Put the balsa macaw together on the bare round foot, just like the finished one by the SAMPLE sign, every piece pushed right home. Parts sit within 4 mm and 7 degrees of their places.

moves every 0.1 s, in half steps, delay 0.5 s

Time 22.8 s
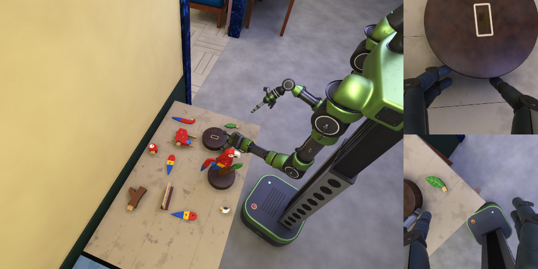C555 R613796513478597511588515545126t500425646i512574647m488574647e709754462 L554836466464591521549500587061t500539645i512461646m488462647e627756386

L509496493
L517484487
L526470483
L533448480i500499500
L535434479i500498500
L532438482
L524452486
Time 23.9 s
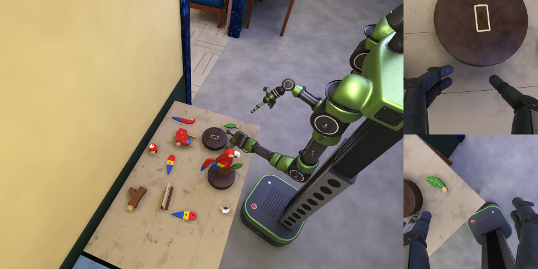C555 R613796513478597511588515545126t500425646i512574647m488574647e709754462 L559828463463591521549500587059t500539645i512464647m488462647e633755380

hold
R488494500501500505500t500504500i500496500m500496500 L498486499501500503500
R471488502501500510500t500505500i500495500m500495500 L496468500504498505500
R441478505501498519500 L490440501508498510500
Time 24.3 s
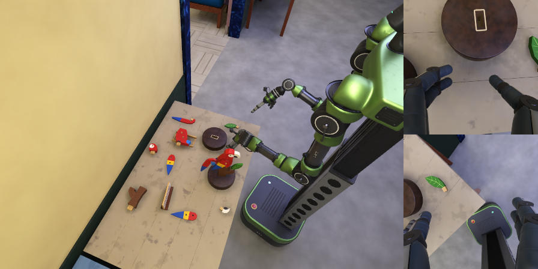C555 R613796513478597511588515545126t500425646i512574647m488574647e709754462 L562822462463591521549500587059t500539645i512463647m488462647e636755377

R419468508498498527500t500504500i500496500m500496500 L484414500512496514500
R399458510499498534500t500504500i500496500m500496500 L479394500517496519500
R392452511497500537500t500509502i500494501m500494501 L478384499517496522500
R389444511496500539500t500502500i500499500m500499500 L478380501519496523500
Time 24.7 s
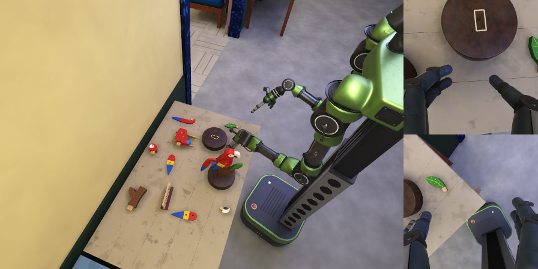C555 R612796513477597511588515545126t500426646i512573647m488573647e709754462 L562822462463591521549500587059t500539645i512463647m488462647e636755377

R390440510496502539500t500509501i500493501m500493501 L478378501517496522500
R393436509496502539500t500497499i500501499m500501499 L477376500519496523500
R394432510494504538500t500497499 L478378499517496522500
R396428511494504538500 L478378499519496523500
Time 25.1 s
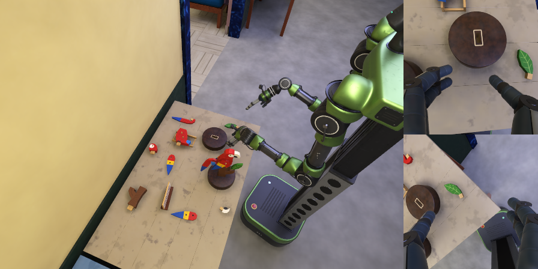C555 R599791514464593511585527546116t500432646i512566647m488566647e704755466 L559809462456586525548498588059t500539645i512462647m488462647e639754375

R399424510492506537500 L478378501519496523500
R402422512490508536500 L477378500519496523500
R404418513489508535500 L478378501517496522500
R405416512487510534500 L479382500518496520500
